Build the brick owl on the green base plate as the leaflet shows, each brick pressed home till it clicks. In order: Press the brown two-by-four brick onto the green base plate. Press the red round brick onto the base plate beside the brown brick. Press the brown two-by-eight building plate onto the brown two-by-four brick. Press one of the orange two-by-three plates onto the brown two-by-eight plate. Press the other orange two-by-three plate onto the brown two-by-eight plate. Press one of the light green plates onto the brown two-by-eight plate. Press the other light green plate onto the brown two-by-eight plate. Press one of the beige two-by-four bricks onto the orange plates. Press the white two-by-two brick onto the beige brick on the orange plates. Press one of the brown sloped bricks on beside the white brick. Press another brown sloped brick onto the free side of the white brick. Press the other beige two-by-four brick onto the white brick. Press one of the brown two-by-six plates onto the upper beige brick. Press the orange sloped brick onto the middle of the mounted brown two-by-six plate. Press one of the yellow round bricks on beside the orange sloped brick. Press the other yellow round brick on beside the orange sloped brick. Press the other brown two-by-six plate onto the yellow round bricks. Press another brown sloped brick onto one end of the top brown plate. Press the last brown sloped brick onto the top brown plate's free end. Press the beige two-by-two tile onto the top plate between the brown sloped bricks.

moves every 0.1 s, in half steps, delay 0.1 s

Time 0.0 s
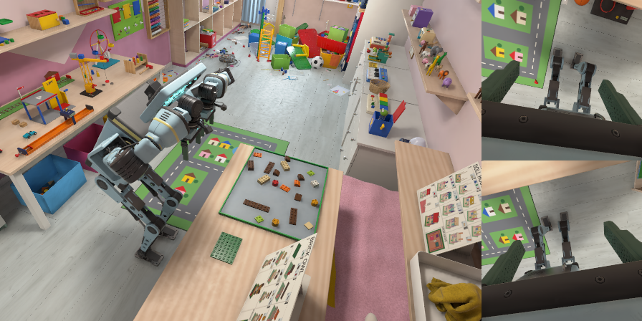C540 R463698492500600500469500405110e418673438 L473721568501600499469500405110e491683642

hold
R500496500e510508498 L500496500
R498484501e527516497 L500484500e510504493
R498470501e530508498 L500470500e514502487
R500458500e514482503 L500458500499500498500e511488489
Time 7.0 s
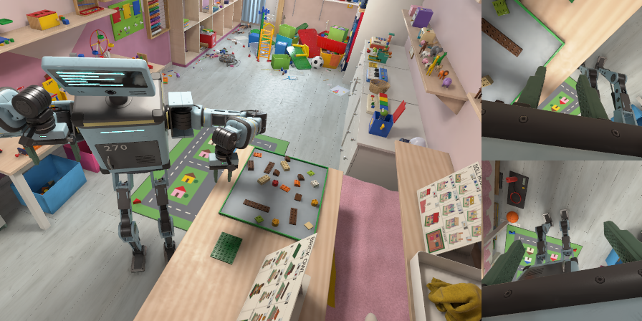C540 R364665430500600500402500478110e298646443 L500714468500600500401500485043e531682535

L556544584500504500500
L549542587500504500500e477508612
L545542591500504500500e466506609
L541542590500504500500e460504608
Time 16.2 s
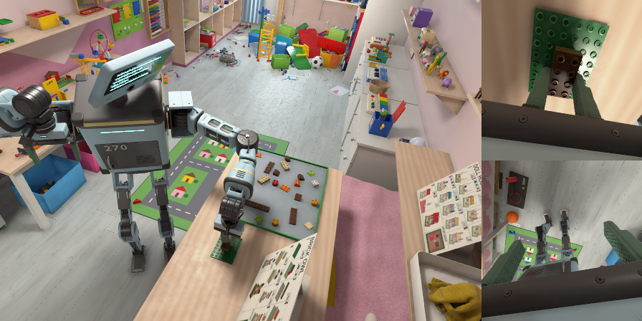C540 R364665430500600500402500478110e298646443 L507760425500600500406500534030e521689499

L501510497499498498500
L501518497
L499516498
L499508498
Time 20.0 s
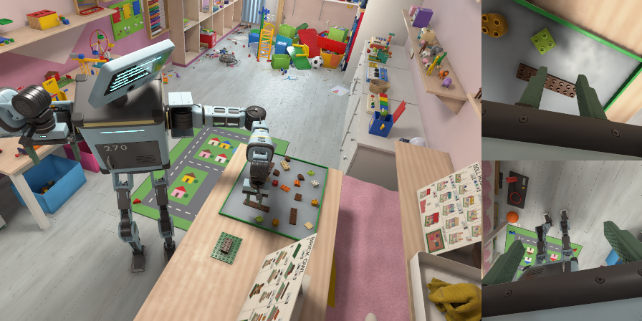C540 R364665430500600500402500478110e298646443 L536750471500600500401500515040e531686548

L556498592502488499500
L556498592502488499500
L557498594500490500500e476508568
L557498594500490500500
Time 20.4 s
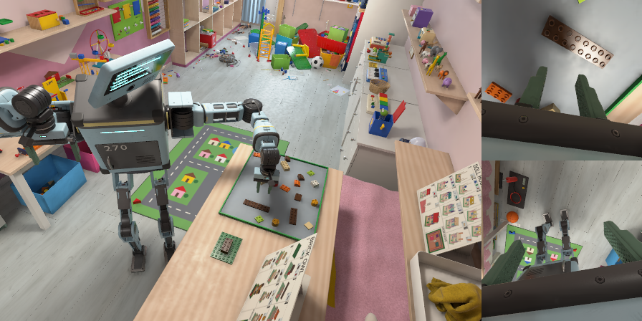C540 R364665430500600500402500478110e298646443 L548750491501600500400501507040e527686565

L556500592500490500500
L555506591502492499500
L549512580502492499500
L534520557
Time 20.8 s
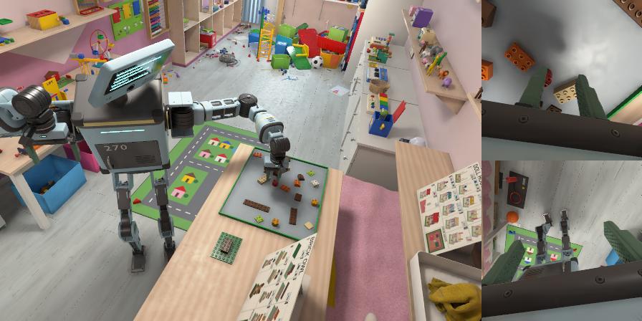C540 R364665430500600500402500478110e298646443 L560750511500600500400500500040e521687578

L518526531500498500500e494506510
L507518512500498500500e497508504
hold
hold
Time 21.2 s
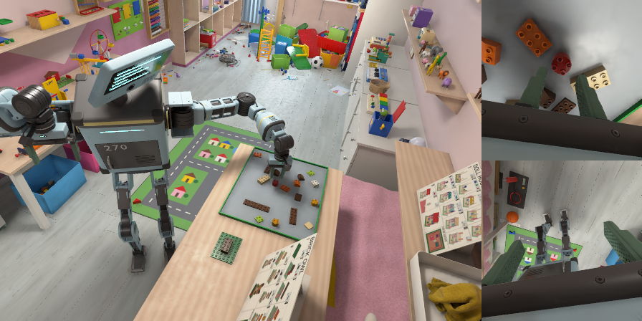C540 R364665430500600500402500478110e298646443 L566754520500600500400500497040e520688581

hold
L500506500500514500500
L499512498500526500500
L499514498500530500500
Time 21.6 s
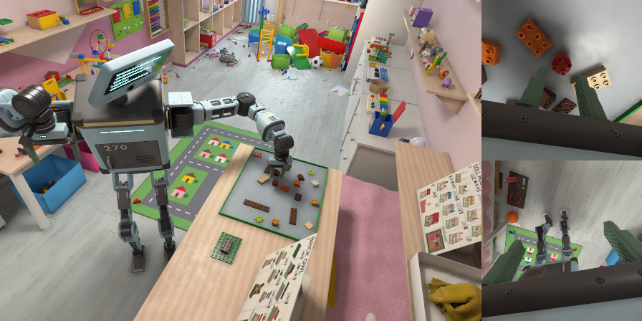C540 R364665430500600500402500478110e298646443 L566755520500600500400500501040e520688581

L499514498500530500500
L499514498500530500500
L499512498500528500500
L500512500500518500500
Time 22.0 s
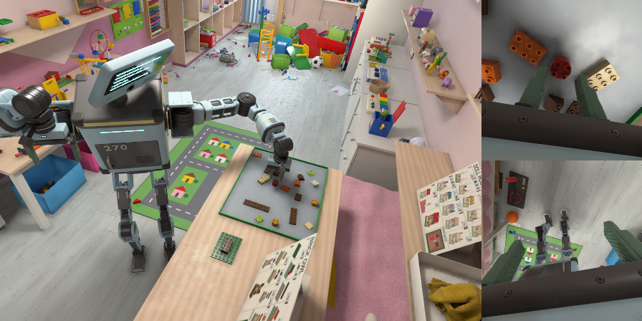C540 R364665430500600500402500478110e298646443 L565758519500600500403500523040e520688580

L500514500
L500520500
L498524501e503508496
L500522500e501510497
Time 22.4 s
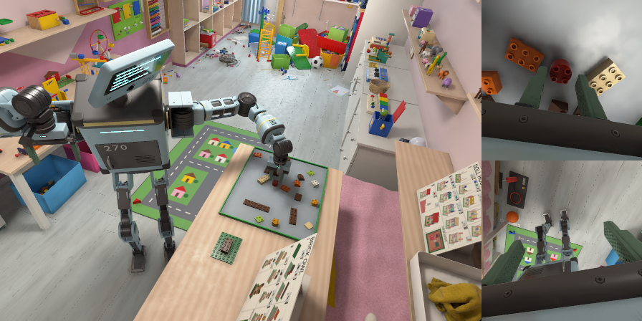C540 R364665430500600500402500478110e298646443 L565761519501600500405500531040e521688579

L500518500
L499512503
L500502500
L500502500
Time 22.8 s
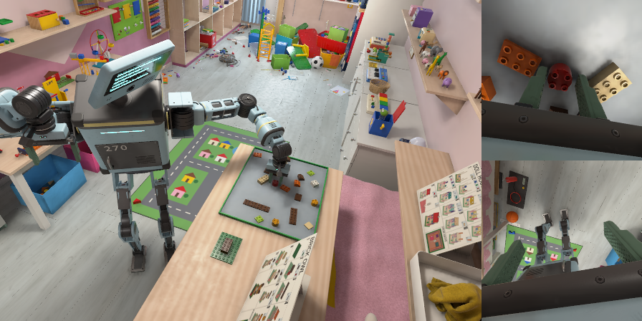C540 R364665430500600500402500478110e298646443 L565765519501600500405500531040e521689579

hold
hold
L502500499500500500460
hold
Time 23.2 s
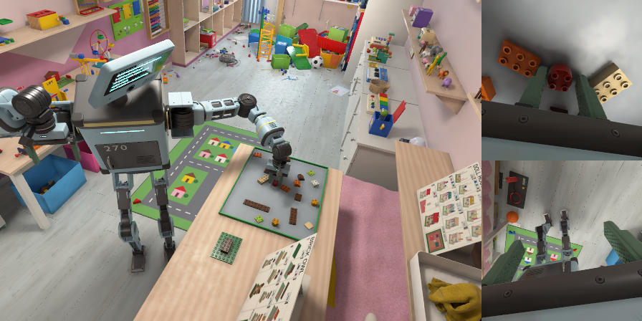C540 R364665430500600500402500478110e298646443 L565765519501600500405500531040e521689579

L500500500
hold
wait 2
L500476500
L499452498
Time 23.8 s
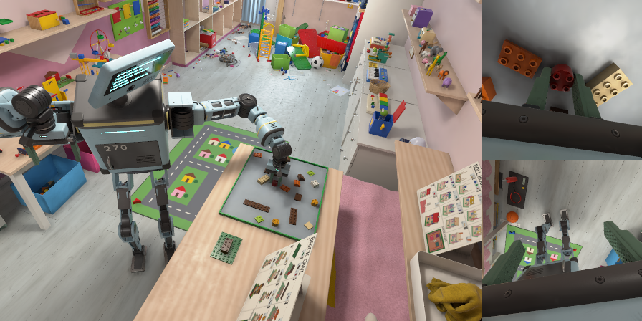C540 R364665430500600500402500478110e298646443 L565765519501600500405500531030e521689579

L491442489
L481444474
L465458446
L450476423
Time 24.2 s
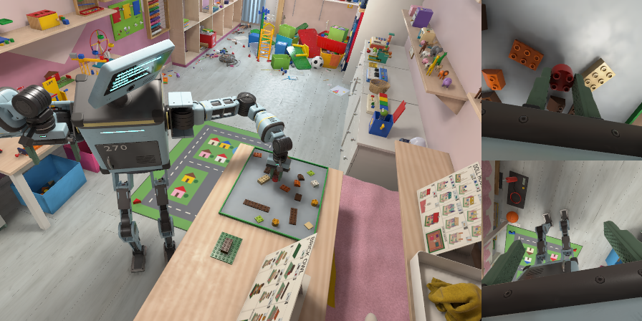C540 R364665430500600500402500478110e298646443 L563754517501600500405501531030e520687580

L440490410501502502500e526504451
L439498406
L440500405
L436504405
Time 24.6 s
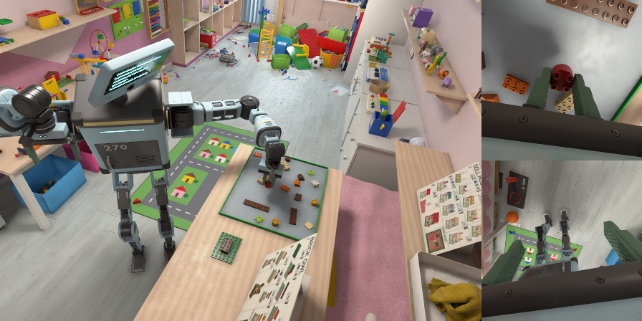C540 R364665430500600500402500478110e297646443 L552750498500600500405500532030e525687570

L438500404
L439500406
L439500406
L439500406
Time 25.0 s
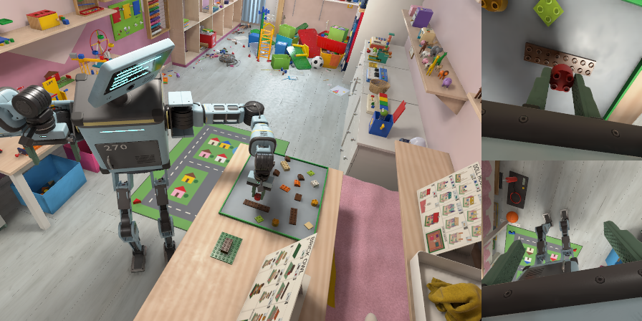C540 R364665430500600500402500478110e297646443 L538750478500600501405500532030e530686554

L440500408500502500500
L439500406
L439500406
L439500406e488494401
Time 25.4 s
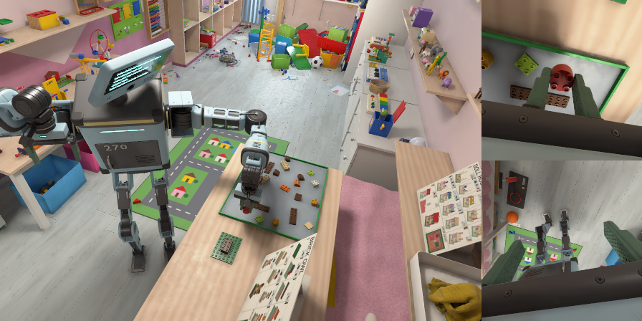C540 R364665430500600500402500478110e298646443 L524750458500600501405500532030e531686533

L440500408
L441500407
L440500405
L439502406497502499500
